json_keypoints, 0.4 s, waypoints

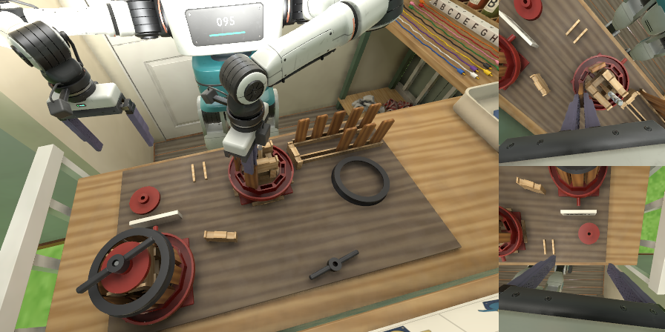R 400 -301 219, 0 0 -100, 0 -100 0, 128. L 488 28 182, 0 0 -100, -89 46 0, 10. Base. Camera 797 26 664, -54 0 -84, 8 100 -5
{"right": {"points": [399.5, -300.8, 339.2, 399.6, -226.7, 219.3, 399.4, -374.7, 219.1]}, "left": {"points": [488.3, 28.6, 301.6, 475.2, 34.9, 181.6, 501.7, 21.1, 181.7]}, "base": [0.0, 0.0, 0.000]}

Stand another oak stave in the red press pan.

{"right": {"points": [399.5, -300.7, 339.2, 399.6, -226.6, 219.3, 399.5, -374.6, 219.1]}, "left": {"points": [488.1, 28.6, 282.6, 479.4, 32.6, 162.5, 497.1, 23.4, 162.6]}, "base": [0.0, 0.1, 0.000]}
